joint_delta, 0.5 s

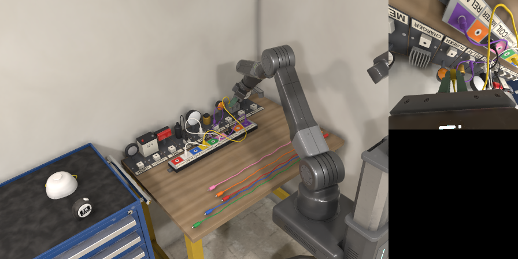R joints 18 57 54 35 52 -72, 755 -171 119, 45 34 -83, -59 81 1, 13. Torso joints 465. Base. Camera -547 873 1205, 68 -42 -59, -58 -81 -9

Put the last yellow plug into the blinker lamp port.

R512533542653391395487 B500500500
